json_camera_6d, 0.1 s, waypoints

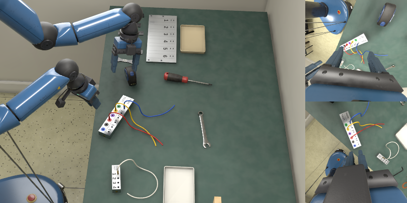R -208 6 1806, 29 47 83, 78 39 -49, 16. L -108 -128 1926, -16 83 54, 91 -8 40, 74. Camera 1610, 2 -63 -78
{"right": {"position": [-0.208, 0.006, 1.806], "rotation": [0.555, -0.793, 0.252, 0.779, 0.389, -0.493], "gripper": 0.016}, "left": {"position": [-0.108, -0.128, 1.926], "rotation": [-0.376, -0.553, 0.744, 0.913, -0.081, 0.401], "gripper": 0.074}}

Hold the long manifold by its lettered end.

{"right": {"position": [-0.208, -0.004, 1.824], "rotation": [0.714, -0.687, 0.135, 0.636, 0.556, -0.535], "gripper": 0.016}, "left": {"position": [-0.102, -0.116, 1.922], "rotation": [0.006, -0.537, 0.844, 0.986, 0.146, 0.086], "gripper": 0.074}}
